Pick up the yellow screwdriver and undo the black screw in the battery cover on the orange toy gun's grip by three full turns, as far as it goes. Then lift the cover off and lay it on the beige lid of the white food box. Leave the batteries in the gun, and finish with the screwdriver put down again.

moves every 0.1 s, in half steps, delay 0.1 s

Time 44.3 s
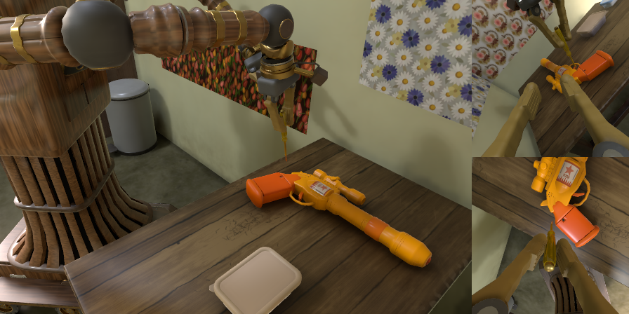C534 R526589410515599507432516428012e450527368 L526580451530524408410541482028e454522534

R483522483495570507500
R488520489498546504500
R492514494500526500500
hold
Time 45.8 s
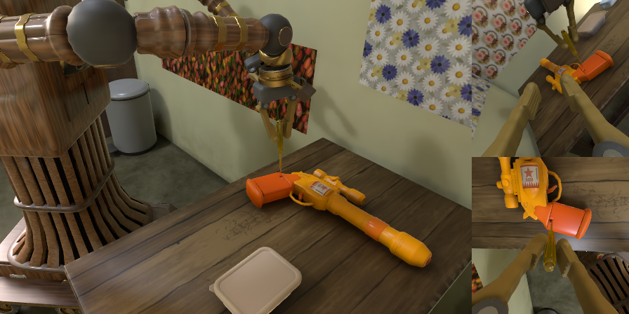C534 R525593408512599498408511462012e451527370 L526580451530524408410541482028e454522534

R496508501500500497500
R500516503502502496500
R498520501
R497514500
R494508500
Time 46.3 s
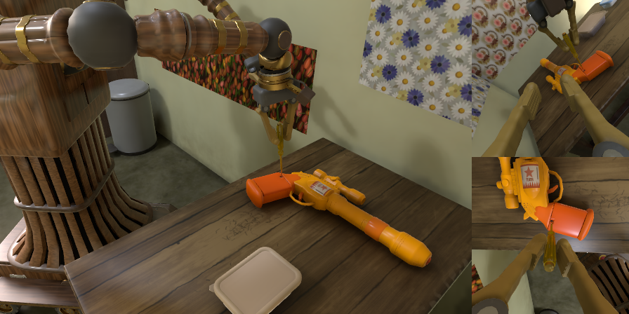C534 R525596408513599499408512462012e451528370 L526580451530524408410541482028e454522534

hold
R492502499
hold
hold
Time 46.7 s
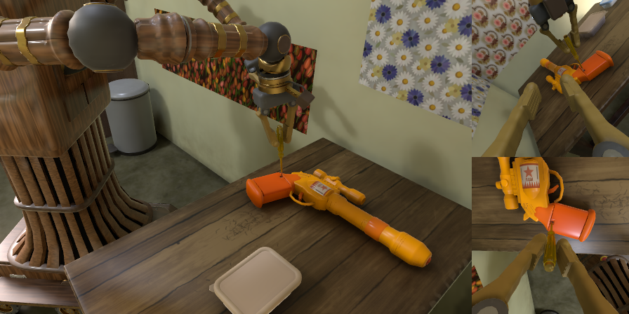C534 R525596408514599499408513462012e451528369 L526580451530524408410541482028e454522534

R493500498
R492500496
hold
hold
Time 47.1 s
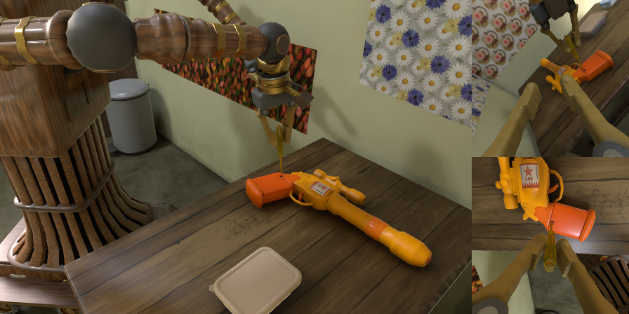C534 R525596408514599499408513462012e451528369 L526580451530524408410541482028e454522534

R493500498
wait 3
R492500499
hold
hold
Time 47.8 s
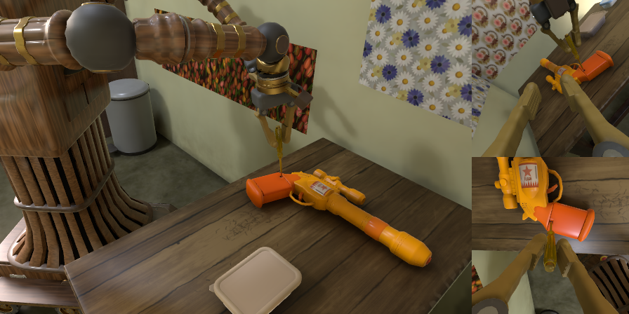C534 R524597408514599499408513462012e450528368 L526580451530524408410541482028e454522534

hold
R493496498500500503500
R496492498500502503500
R497492500500506503500
R501492502500512500500
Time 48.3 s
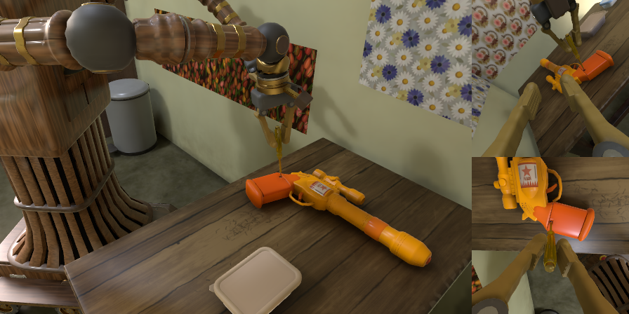C534 R524597407513599499408512463012e450528369 L526580451530524408410541482028e454522534

R500498500
R497502500
R494504500
hold
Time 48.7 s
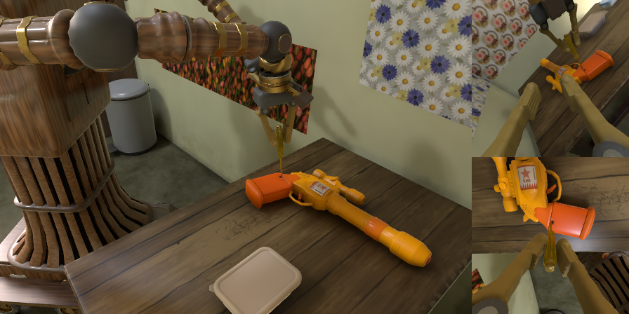C534 R525596408513599499406512467012e451528370 L526580451530524408410541482028e454522534

R492502499
hold
hold
R492500496
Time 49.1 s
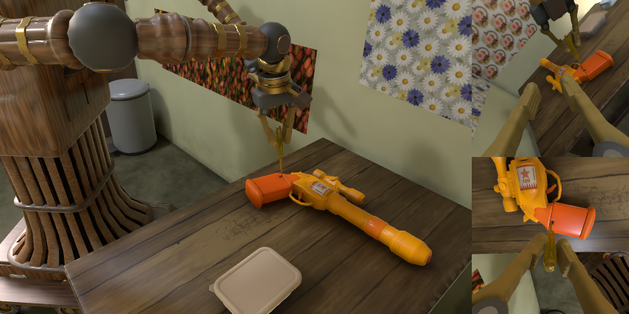C534 R525597408513599499406512468012e451528369 L526580451530524408410541482028e454522534

hold
R492500496
hold
hold
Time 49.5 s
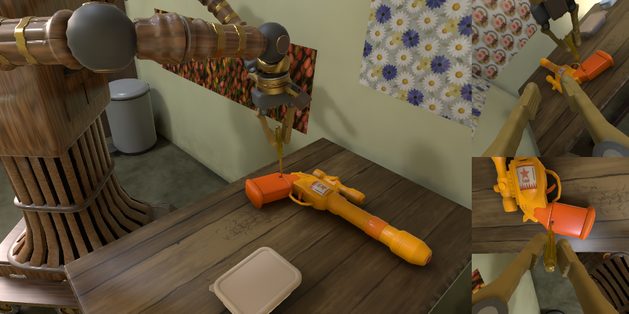C534 R524597408514599499406513467012e451528369 L526580451530524408410541482028e454522534

R493500498
hold
hold
hold
R493500498
hold
R492500496
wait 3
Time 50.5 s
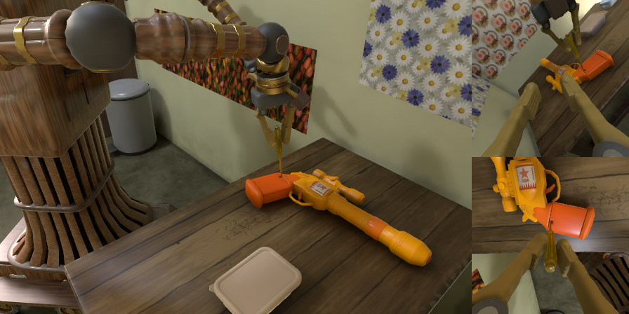C534 R524597407514599499406513468012e450528368 L526580451530524408410541482028e454522534

hold
R493502501497474503500
R494502502494444502500
R493502504488410502500
R493502504486386502500
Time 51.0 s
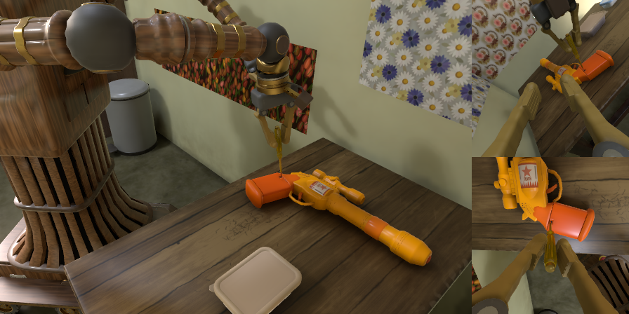C534 R524597408513599499410512457012e450528369 L526580451530524408410541482028e454522534

R491500502484370500500
R491500502484364503500
R492500499483362501500
R493500501483360501500
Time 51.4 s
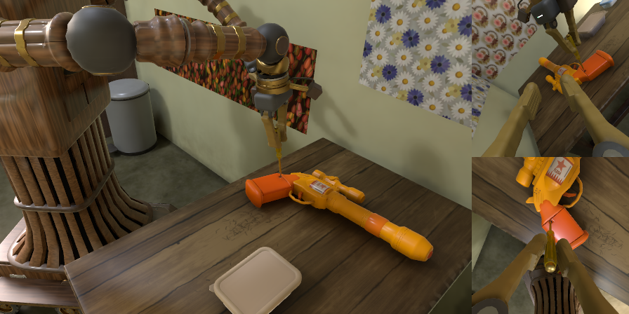C534 R524597408513599500455506411012e450529368 L526580451530524408410541482028e454522534

R492500499483360501500
R492500499484360503500
R492500499484360503500
R492498499483360501500
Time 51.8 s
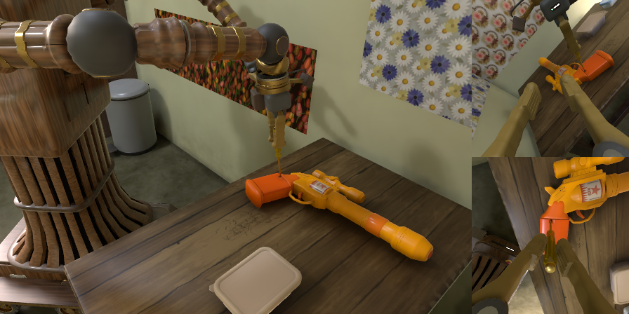C534 R523597408512599500530496405012e451530368 L526580451530524408410541482028e454522534

R490498498483360501500
R490498498483360501500
R492498496484360503500
R493500498484360503500
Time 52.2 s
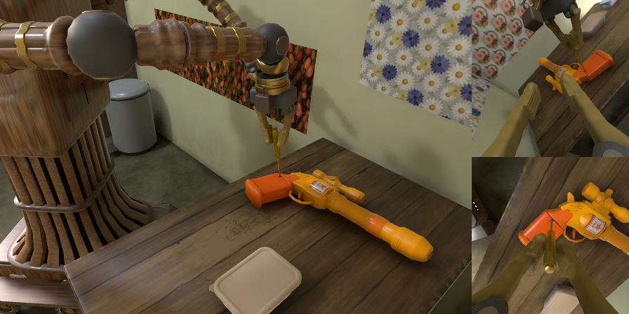C534 R523597408511599500591489461012e450531368 L526580451530524408410541482028e454522534

R493500498483360501500
R493498498483364501500
R493498495484380503500
R493498495487406503500
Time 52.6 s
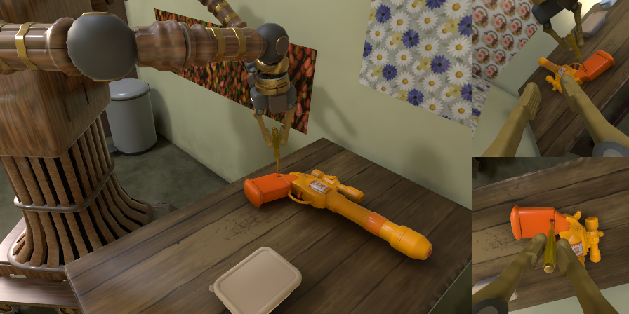C534 R523597408511599499596489527012e450531368 L526580451530524408410541482028e454522534

R493490498
R494482500497478500500
R494482500500498500500
R496484501
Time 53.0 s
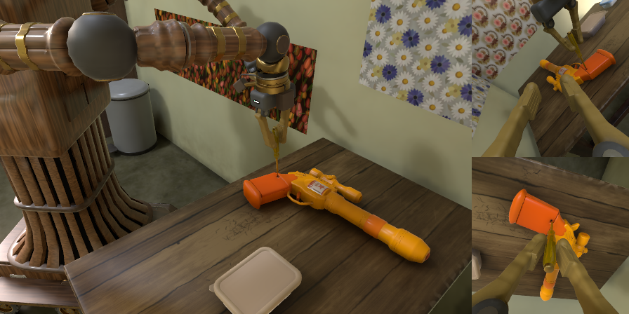C534 R522596407510599498578493562012e450530368 L526580451530524408410541482028e454522534

R494490500
hold
hold
hold
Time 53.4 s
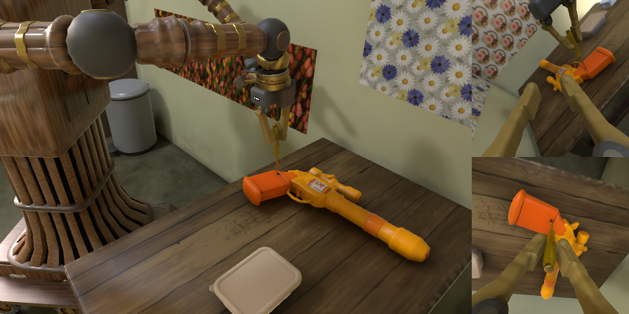C534 R522595407510599499579493561012e450530368 L526580451530524408410541482028e454522534

R496492501502516499500
R497488503505536496500
R497486503509572495500
R495490504513606497500
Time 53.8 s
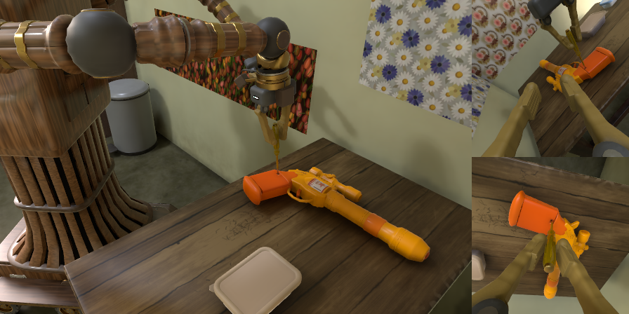C534 R523594407511599499585491552012e450529368 L526580451530524408410541482028e454522534

R495494504517630499500
R495498504519642497500
R497498503519646497500e508522525
R497496503520648499500 L496498501
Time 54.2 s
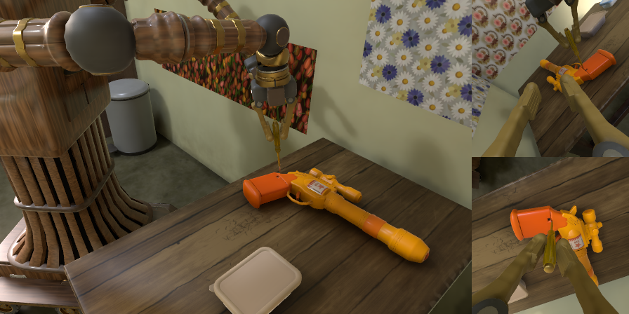C534 R523593408512599499599488495012e450528368 L526580451530524408410541482028e454522534

R496498501520648499500
R496496501520648499500
R497496500519648497500
R497496500520648499500
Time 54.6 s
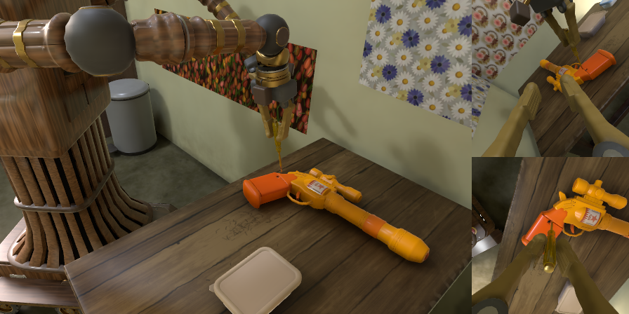C534 R523593408512599500564492424012e450529368 L526580451530524408410541482028e454522534

R499496498520648499500
R499496498520648499500
R499496498519648497500
R499496498519644497500
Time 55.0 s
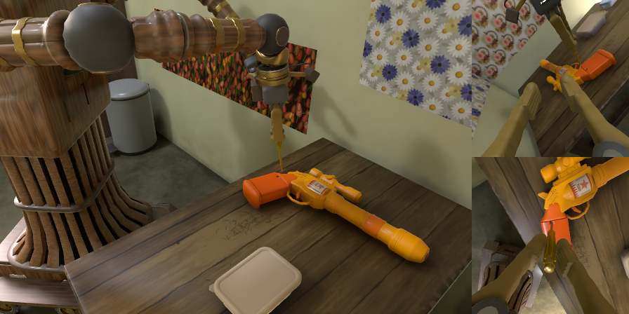C534 R524593408513599500489502401012e450528368 L526580451530524408410541482028e454522534

R496498498516624497500
R496498498513600500500
R496498498508564501500
hold
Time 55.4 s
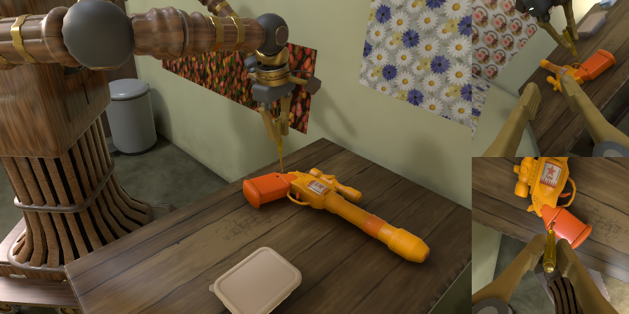C534 R524593408514599499427510432012e450527368 L526580451530524408410541482028e454522534

R494498500
hold
hold
hold
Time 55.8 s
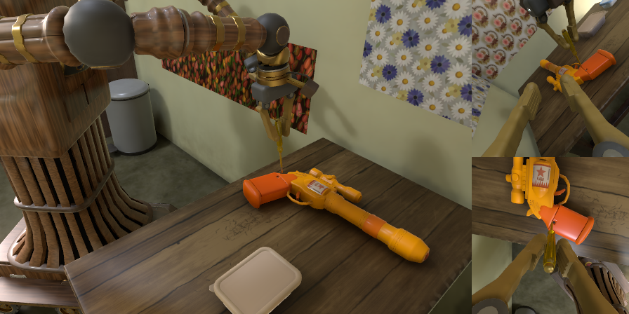C534 R524593408514599499418511444012e450527368 L526580451530524408410541482028e454522534

R490506501503520500500
R486514502507538502500
R487516503507536502500
R490514501
R493510501
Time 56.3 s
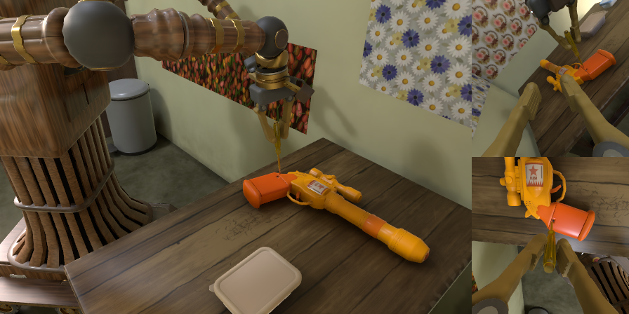C534 R523594408513599500411512456012e450527368 L526580451530524408410541482028e454522534

R494508500
R493506498
hold
hold
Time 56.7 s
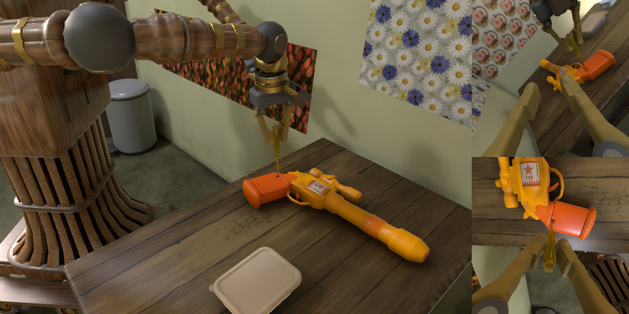C534 R523596408513599500409512459012e450528367 L526580451530524408410541482028e454522534

R492500499
hold
hold
R493500498
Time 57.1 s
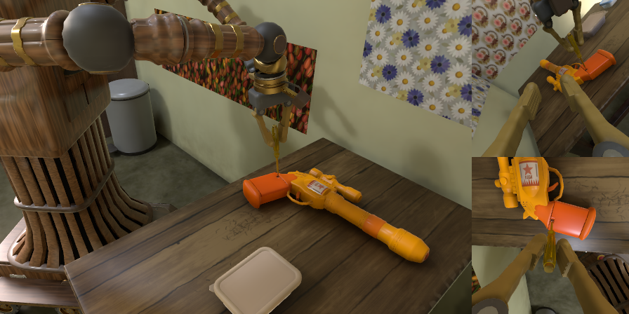C534 R522597408513599500409512459012e450528367 L526580451530524408410541482028e454522534

hold
R493500498500502500500
hold
hold
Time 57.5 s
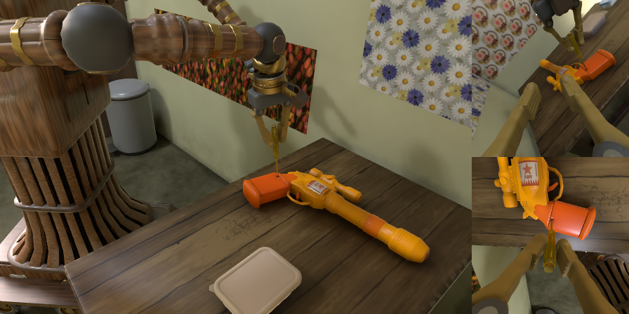C534 R522597408513599501409513460012e450528367 L526580451530524408410541482028e454522534

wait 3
R497500500
hold
R498498501
hold
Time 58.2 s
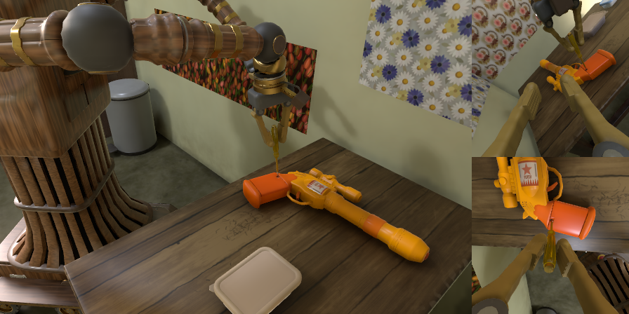C534 R522597408513599501409512460012e450528367 L526580451530524408410541482028e454522534

R498498501
hold
R498498501
hold
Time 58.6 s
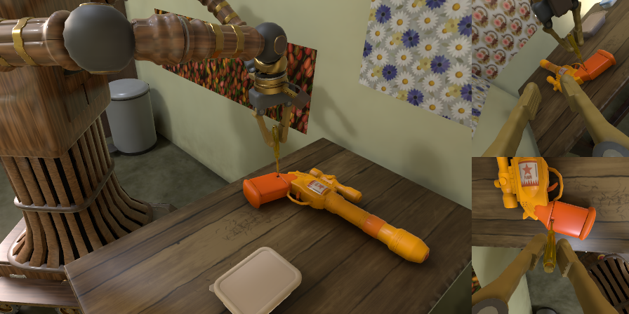C534 R523597408513599500409512460012e450528368 L526580451530524408410541482028e454522534

hold
hold
R494498500
hold
hold
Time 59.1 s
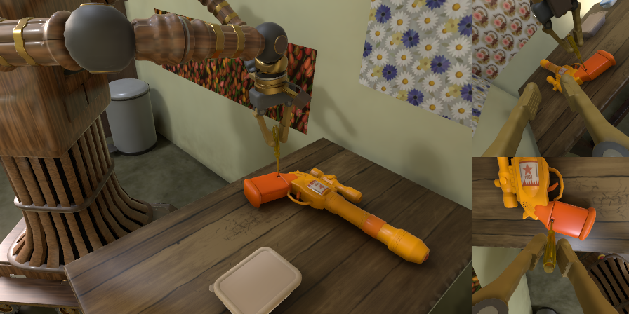C534 R523597409513599500409512460012e450528368 L526580451530524408410541482028e454522534

hold
R494498500497478500500
R494498500493454501500
R493500501490418501500
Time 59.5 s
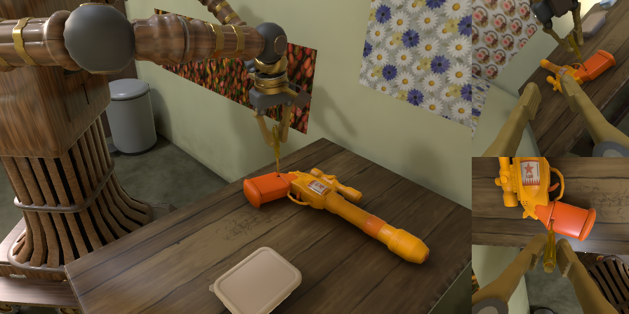C534 R523597409513599500411512455012e450528368 L526580451530524408410541482028e454522534

R492500499486392502500
R492500499484374500500
R492500499483366501500
R492500496483362501500
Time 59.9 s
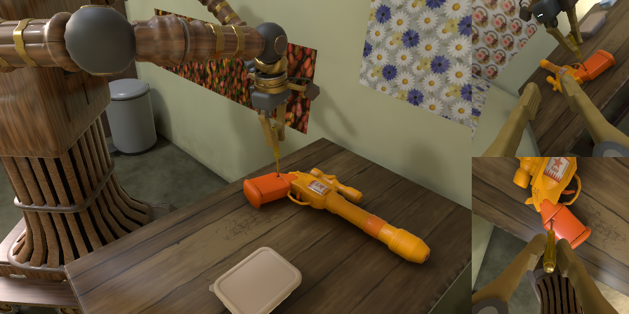C534 R522597409512599500450506414012e450529368 L526580451530524408410541482028e454522534

R492498496481360503500
R493498495480360501500
R493498495480360501500
R493498495482360500500
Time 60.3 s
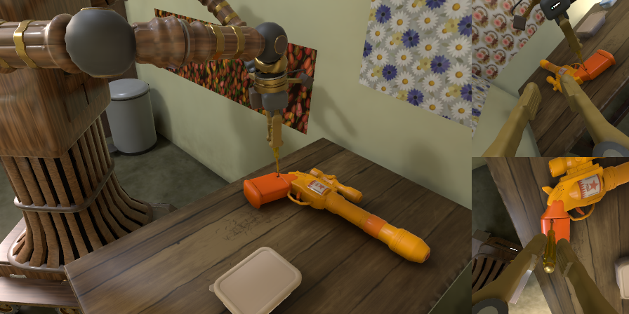C534 R522597408511599499524497403012e450529368 L526580451530524408410541482028e454522534

R495498497483360501500
R496498495483360501500
R497498497481360503500
R497498497480360501500
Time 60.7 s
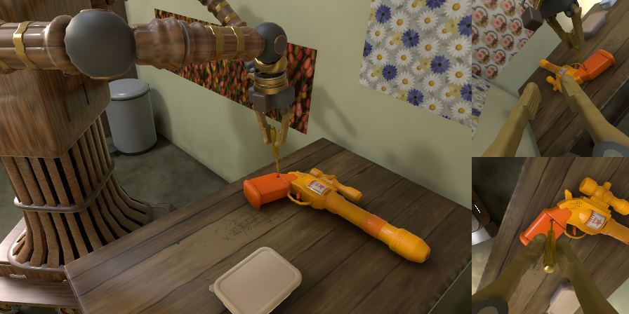C534 R522597408511599499584490447012e450530367 L526580451530524408410541482028e454522534

R497498497482360500500
R499498496482360500500
R500498497483364501500
R499498498484382500500
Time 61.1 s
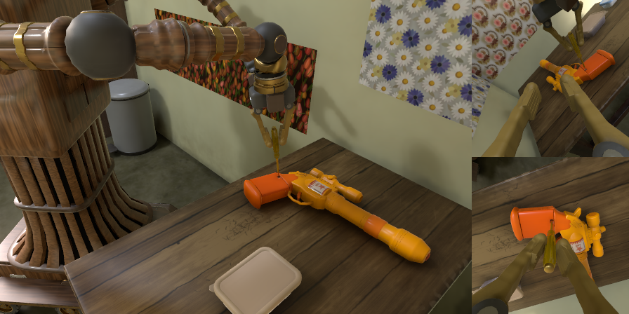C534 R523597407512599498595489530012e450530367 L526580451530524408410541482028e454522534

R497496500487406500500
R497488500
R494480500497480500500
R494478500502514499500
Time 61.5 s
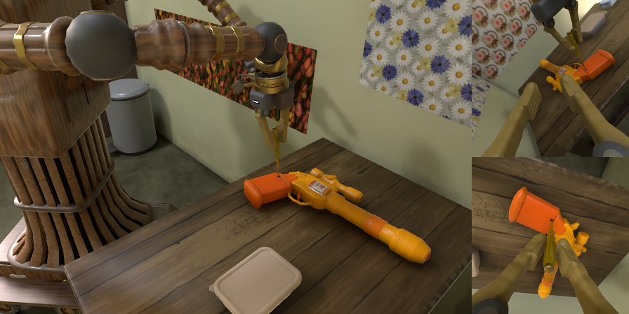C534 R523596407513599497576492564012e450530367 L526580451530524408410541482028e454522534

R492482499504540499500
R492488499510576499500
R490494501514608498500
R491496502517632499500
